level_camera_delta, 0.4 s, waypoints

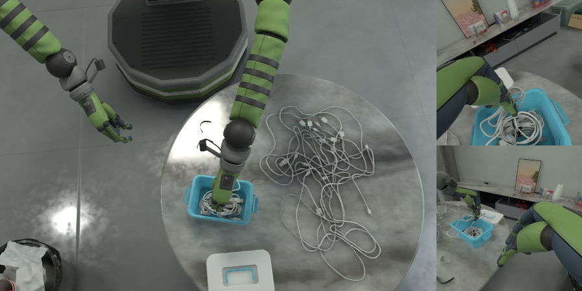R -287 1079 460, 50 86 -11, 18 -23 -96, 11, tips 17 23 147, 15 64 144, 6 34 82. L -45 1178 284, -21 98 -5, 9 7 99, 0, tips 13 -33 146, 15 -43 144, 6 -35 77. Camera 1777, -3 93 36, 100 3 0

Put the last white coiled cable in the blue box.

R500500500501500499499t499494498i500500500m500500500 L499537499498503497501t504466494i506529482m501500496
